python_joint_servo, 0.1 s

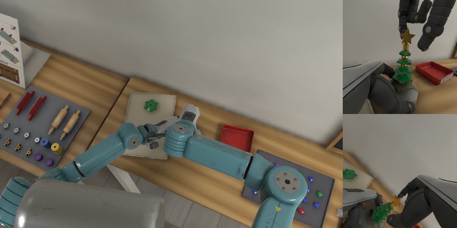R joints 78 9 -92 101 29 -86 89, 473 53 1043, 14 3 -99, 99 10 14, 28, tips 15 17 125, 15 77 126, 6 43 75. L joints 13 22 -30 97 42 -34 35, 474 61 918, 7 -73 -68, -100 0 -10, 67, tips 17 -13 124, 23 -91 128, 6 -98 125. Torso joints 415. Base. Camera 68 -161 2038, 37 25 -89, 45 -89 -7
right.servo_j([1.354, 0.149, -1.598, 1.758, 0.510, -1.508, 1.552])
right.gripper.move(0.028)
right.move_thumb(0.015, 0.017, 0.125)
right.move_index(0.015, 0.077, 0.126)
right.move_middle(0.006, 0.043, 0.075)
left.servo_j([0.219, 0.391, -0.517, 1.686, 0.738, -0.602, 0.616])
left.gripper.move(0.067)
left.move_thumb(0.017, -0.013, 0.124)
left.move_index(0.023, -0.091, 0.128)
left.move_middle(0.006, -0.098, 0.125)
torso.move(0.415)
base.move(0.000, 0.000, 0.000)

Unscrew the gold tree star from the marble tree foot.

right.servo_j([1.356, 0.085, -1.572, 1.672, 0.562, -1.597, 1.627])
right.move_index(0.015, 0.078, 0.126)
left.servo_j([0.224, 0.389, -0.522, 1.663, 0.736, -0.610, 0.612])
left.gripper.move(0.052)
left.move_thumb(0.013, -0.043, 0.118)
left.move_index(0.018, -0.081, 0.129)
left.move_middle(0.007, -0.078, 0.124)
